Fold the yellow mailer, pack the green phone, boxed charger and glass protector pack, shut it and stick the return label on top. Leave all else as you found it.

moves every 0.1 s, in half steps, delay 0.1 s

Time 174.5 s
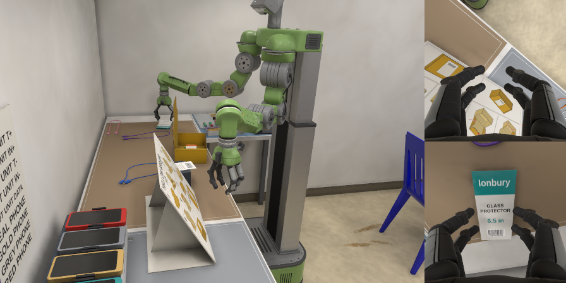C521 R425652757499600500400499501066t519457647i518538646m482538646r482461646e494596720 L512632493500600500573500432036t518526646i518474647m482474646r482526647e548590558

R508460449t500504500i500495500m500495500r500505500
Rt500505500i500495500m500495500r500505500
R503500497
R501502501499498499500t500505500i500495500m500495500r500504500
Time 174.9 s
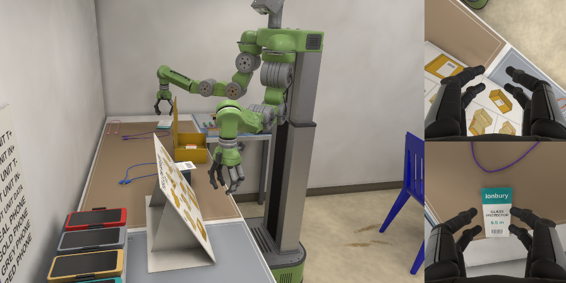C521 R427642748499600501400499500057t519461647i518534646m482533647r482466646e496594716 L512633492500600500573500432036t518526646i518474647m482474646r482526647e548590558

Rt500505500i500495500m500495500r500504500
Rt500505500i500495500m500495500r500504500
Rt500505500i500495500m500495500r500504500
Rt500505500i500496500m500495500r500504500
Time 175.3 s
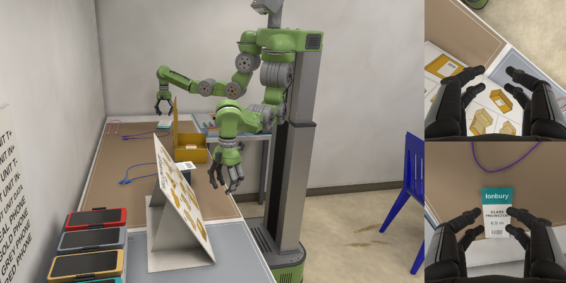C521 R426643749500600500400500500044t519468647i518528646m482527647r482471646e495593716 L512632493500600500573500432036t518526646i518474647m482474646r482526647e548590558

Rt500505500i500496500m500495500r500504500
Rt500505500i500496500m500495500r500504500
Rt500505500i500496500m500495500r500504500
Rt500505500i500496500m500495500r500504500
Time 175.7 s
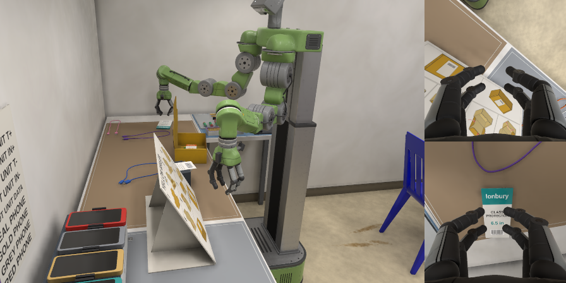C521 R427643748500600500400500500031t519475647i518522646m482520647r482476646e495593716 L512632492500600500573500432036t518526646i518474647m482474646r482526647e548590558

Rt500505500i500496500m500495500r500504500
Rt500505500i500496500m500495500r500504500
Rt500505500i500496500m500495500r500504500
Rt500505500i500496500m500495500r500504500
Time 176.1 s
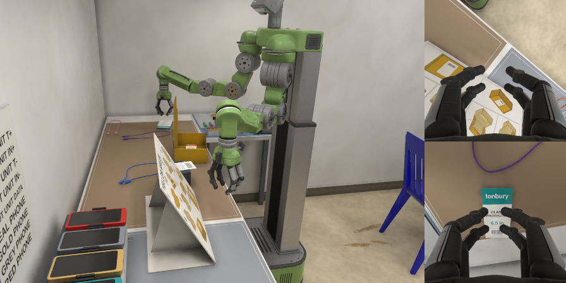C521 R427643748500600500400500500020t519481647i518517646m482515647r482481646e495593716 L512632492500600500573500432036t518526646i518474647m482474646r482526647e548590558

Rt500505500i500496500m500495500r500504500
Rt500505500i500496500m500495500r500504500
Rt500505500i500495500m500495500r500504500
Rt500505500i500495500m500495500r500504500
